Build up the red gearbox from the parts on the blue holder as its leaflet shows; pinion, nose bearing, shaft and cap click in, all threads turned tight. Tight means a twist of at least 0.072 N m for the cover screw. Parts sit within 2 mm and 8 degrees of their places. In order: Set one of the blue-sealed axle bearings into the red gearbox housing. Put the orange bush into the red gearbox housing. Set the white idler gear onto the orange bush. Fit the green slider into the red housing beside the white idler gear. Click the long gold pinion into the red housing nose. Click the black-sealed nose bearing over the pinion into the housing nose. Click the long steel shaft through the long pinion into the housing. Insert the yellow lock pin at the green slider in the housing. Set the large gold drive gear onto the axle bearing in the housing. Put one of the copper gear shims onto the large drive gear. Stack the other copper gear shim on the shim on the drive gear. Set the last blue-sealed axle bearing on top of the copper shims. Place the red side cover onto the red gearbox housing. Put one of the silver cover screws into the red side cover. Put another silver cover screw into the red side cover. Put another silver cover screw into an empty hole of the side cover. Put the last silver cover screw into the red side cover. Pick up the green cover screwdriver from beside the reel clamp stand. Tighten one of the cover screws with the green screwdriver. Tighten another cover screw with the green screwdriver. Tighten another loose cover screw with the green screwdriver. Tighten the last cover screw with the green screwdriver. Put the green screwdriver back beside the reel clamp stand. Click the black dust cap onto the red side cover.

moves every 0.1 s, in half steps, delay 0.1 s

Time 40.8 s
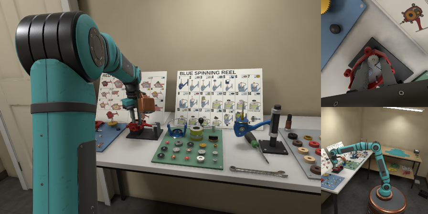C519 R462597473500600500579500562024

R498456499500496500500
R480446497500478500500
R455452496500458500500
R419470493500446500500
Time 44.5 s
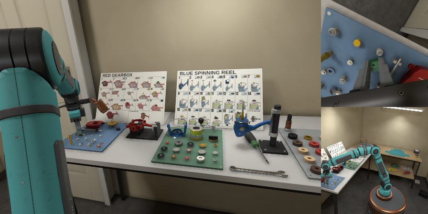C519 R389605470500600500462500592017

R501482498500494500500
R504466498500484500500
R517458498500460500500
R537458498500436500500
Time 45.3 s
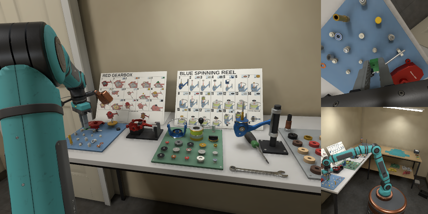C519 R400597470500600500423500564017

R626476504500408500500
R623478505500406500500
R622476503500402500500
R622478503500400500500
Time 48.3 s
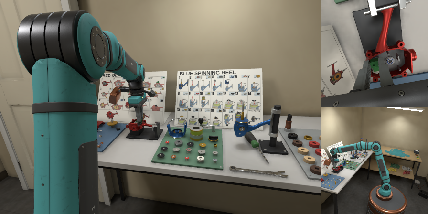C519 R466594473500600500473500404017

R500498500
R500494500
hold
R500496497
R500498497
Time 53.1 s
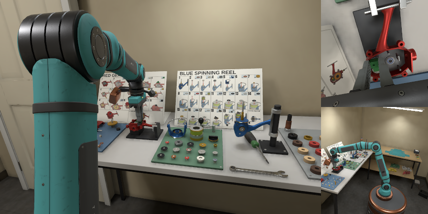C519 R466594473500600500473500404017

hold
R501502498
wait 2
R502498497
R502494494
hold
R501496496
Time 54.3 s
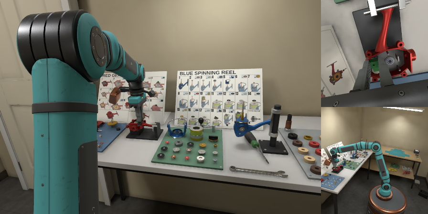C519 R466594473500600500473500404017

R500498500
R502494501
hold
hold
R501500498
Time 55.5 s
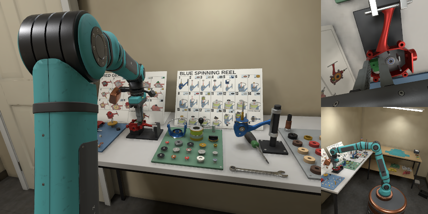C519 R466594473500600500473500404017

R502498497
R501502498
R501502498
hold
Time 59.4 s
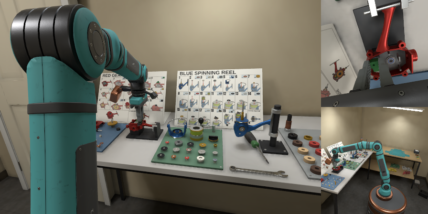C519 R467594473495600508472506404017

hold
R501498496
R502498494
R504498495497500498500
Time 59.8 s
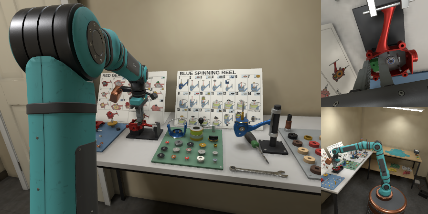C519 R467594473494599509472507404017

R502498497492500494500
R501498498487500490500
R501498498484500488500
R500500500487500490500
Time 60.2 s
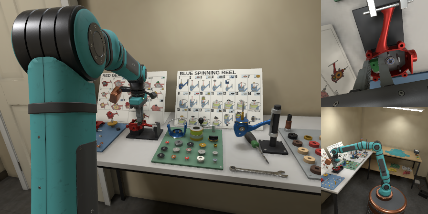C519 R466594473497600505473504404017

hold
hold
hold
hold
R501498498500500500505
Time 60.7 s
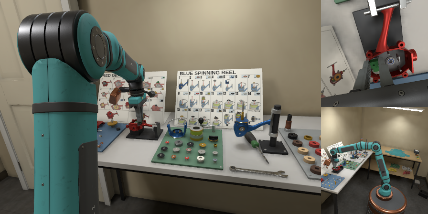C519 R466594473500600500473500404017

hold
hold
hold
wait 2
R500474497
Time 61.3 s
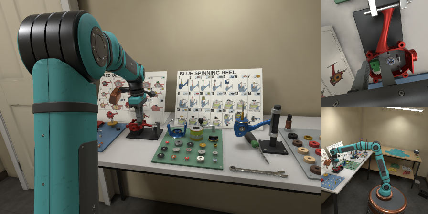C519 R467594473500600500473500404022

R495454496500502500500
R468444485496514492500
R435452472494528485500
R400468463493534479500
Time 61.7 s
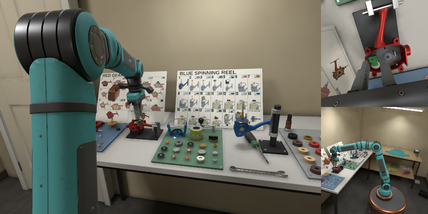C519 R464589472502600499469500405022

R379482454494532482497
R367492450494532482500
R363498449492532484500
R361500447489534484500
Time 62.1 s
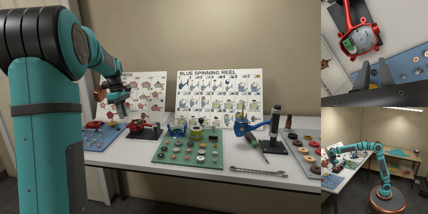C519 R445586465512599494452500412019

R359502446488534483500
R359502446487534485500
R359502446487534485500
R359502446488534486500
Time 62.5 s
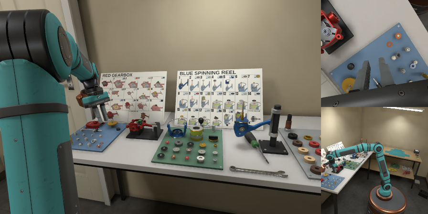C519 R423587458519597484436500423019

R359502446487532487500
R362506446486530489500
R371512450486530489500
R400522460487528490500
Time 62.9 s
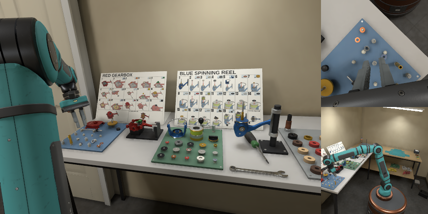C519 R400588450523594474424500435019

R432528470489526491500
R464524482491518495500
hold
hold
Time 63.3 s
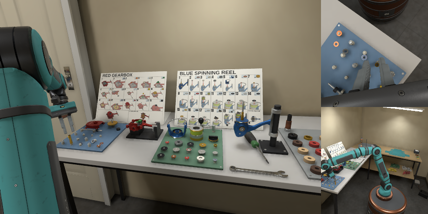C519 R389592446523591466417501445019

R500500497
hold
hold
hold
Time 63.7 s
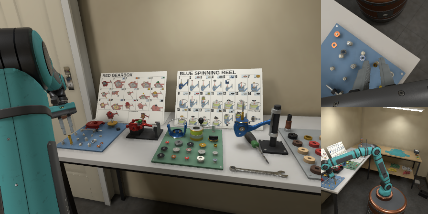C519 R389593445523591464416500446019

hold
R502506497
R502514497
R502520497
R501520498
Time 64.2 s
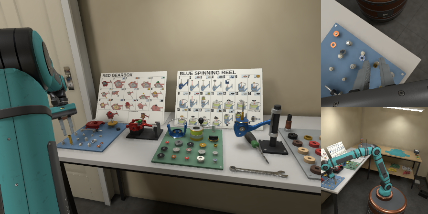C519 R389594445523591464416500446019

R500514497
R500508497
hold
hold
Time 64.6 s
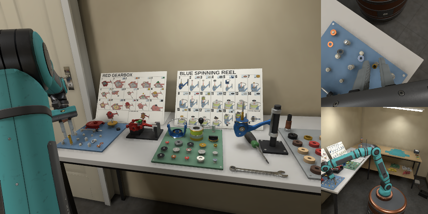C519 R389597445523591464416500446019

hold
R501496498500502500481
hold
hold
R501498498500500500500
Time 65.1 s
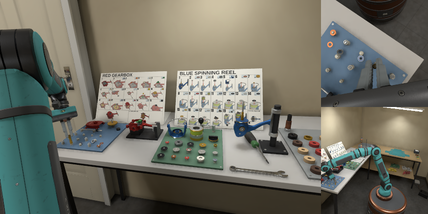C519 R389597445523591464415500447009

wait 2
R501478498503500500500
R504458498508502499500
R516448499526508495500
R531450499545516492500
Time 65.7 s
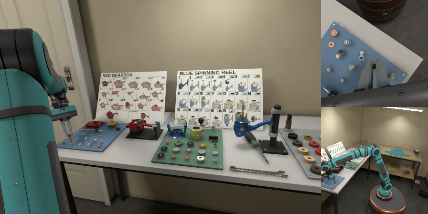C519 R389595445523591465415501447008

R562464495561522490500
R593478489570526491500
R618494483573526494500
R632504481574526497500
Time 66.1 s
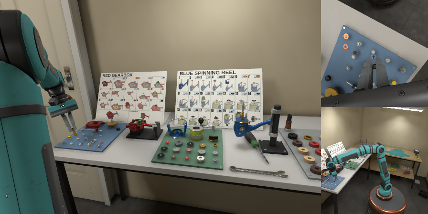C519 R396589445525596489411518459008

R636510479576526501500
R638512479576526503500
R638512476579526506500
R638512476578526510500
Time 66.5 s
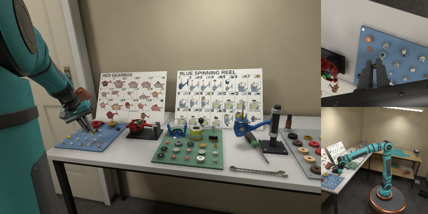C519 R417590442527593524406531483008

R638514476574522512500
R635514473570518514500
R618516478560516514500
R598516482555512515500
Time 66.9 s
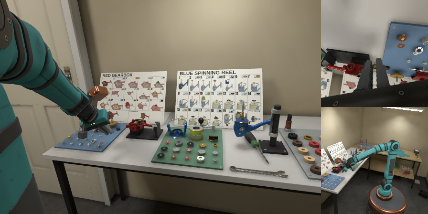C519 R439592439527578556404527509008

R577516489547510514500
R556516493543508513500
R538514497539508512500
R524514508536506513500
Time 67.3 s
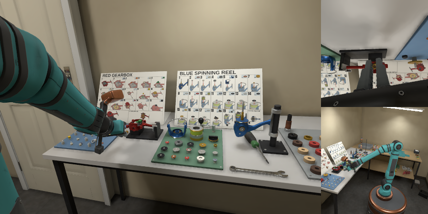C519 R453595437526561574404516521008

R515512517536506513500
R509508530531504512500
R509502540525502510500
R507498536
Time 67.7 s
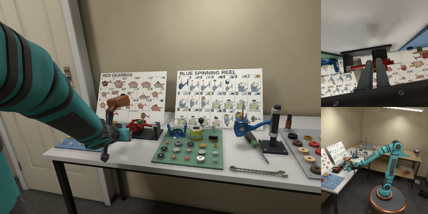C519 R457597439526548584404505527008

hold
hold
hold
R500496500502500501500
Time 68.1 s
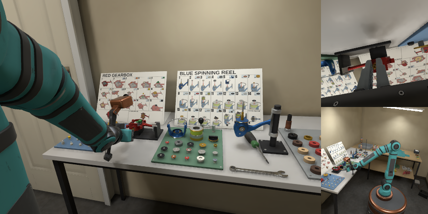C519 R458597444525543587404501527008

hold
hold
hold
R502496501
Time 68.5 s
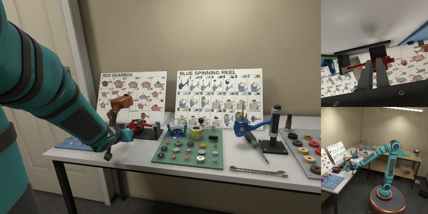C519 R458597444525543587404500527008

R503496502
R504496505
R504496505
R502496507
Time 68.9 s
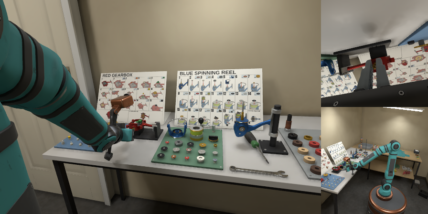C519 R458597445525543587404500527008

R502496507
R502498507
hold
hold
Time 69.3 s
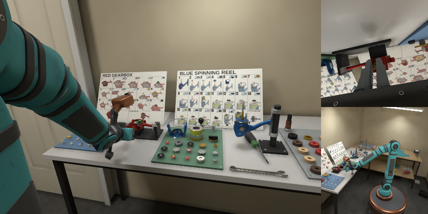C519 R458597446525543587404500527008

hold
hold
R503498510
R507498521
R508498529
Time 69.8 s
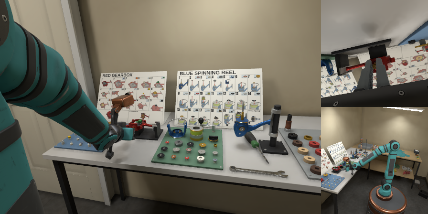C519 R459597447525543587404500527008

R509498527
R509496525
R507496521
hold
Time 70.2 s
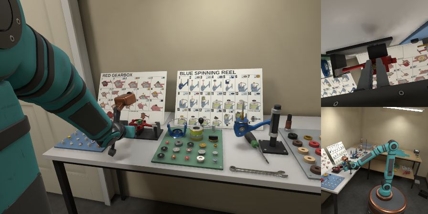C519 R460597452525543587404500527008

R502496507
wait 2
R503496502
R500496500
R500496497
R499496494
hold
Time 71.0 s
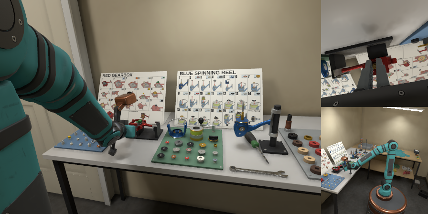C519 R460597452525543587404500527008

hold
R499496494500500500510
R499496494500500500507
hold
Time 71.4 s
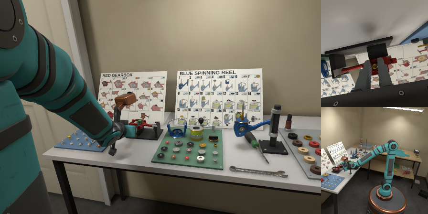C519 R460597452524543587404500527019

hold
R501498498
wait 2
R494498478498500499500
R491498460496500499500
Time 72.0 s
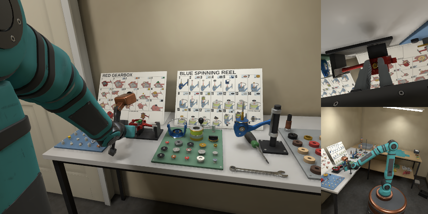C519 R460597452524543587404500527015

R488494450487500497500
R489488456478500498500
R489486469474498498500
R485484481471496498509
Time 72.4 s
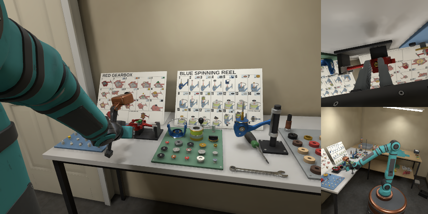C519 R458597445525549583404504527015

R477484490470496497500
R467486494467496497500
R451488497464496497500
R423494498457494497500
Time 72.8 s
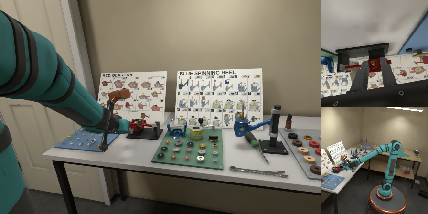C519 R456594443525560576404509525024

R395500502451492497500
R374506506446490498500
R363512507444490500500
R360516507443488501500
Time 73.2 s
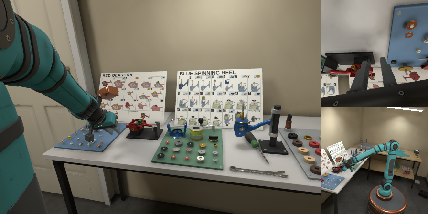C519 R439594445524579557403517518024

R365520507443488501500
R384524503442488503500
R409528500445488503500
R442528496455490503500
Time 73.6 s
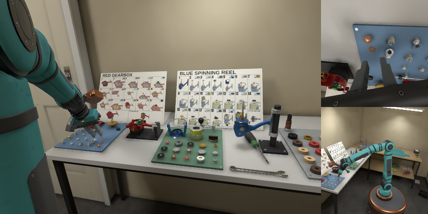C519 R419598446521593531402520506024

R471526495468494503500
R489516494
hold
hold
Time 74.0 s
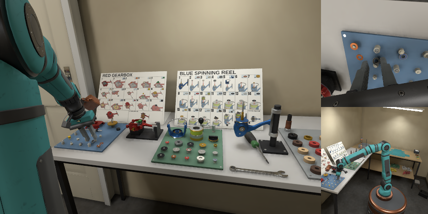C519 R413602446519597516402520499024

R501500498
hold
hold
hold
R503504500
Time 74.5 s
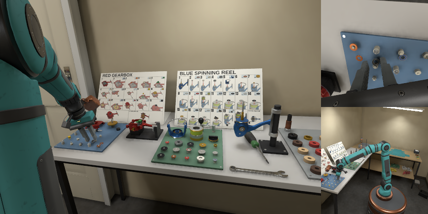C519 R413602446519597515402519499024

R503512500
R503516500
R502516497
R502512497
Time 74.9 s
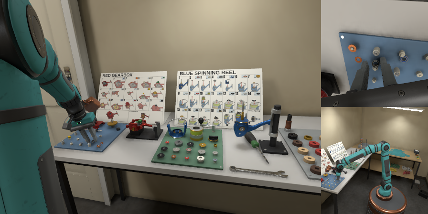C519 R413605446519597515402519499024

R501506498
hold
hold
R501498498500500500496
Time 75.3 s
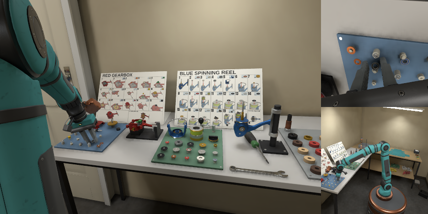C519 R413606446519597515402519499024

hold
R501498498500500500496
hold
R500496497500500500496
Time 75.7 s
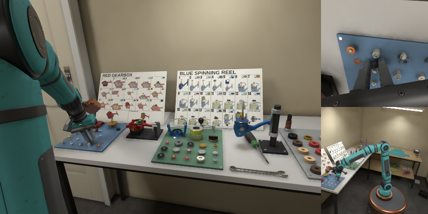C519 R413606446519597515402519499017

hold
R501496498500500500496
hold
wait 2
R500476497
